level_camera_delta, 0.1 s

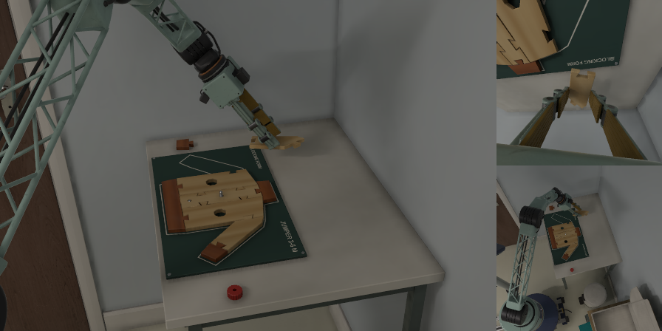R 36 808 1455, 60 80 -4, 10 -2 99, 54. Base. Camera 903, -2 53 85, 100 3 0

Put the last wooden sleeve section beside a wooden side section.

R443502490498517501489 B500500500
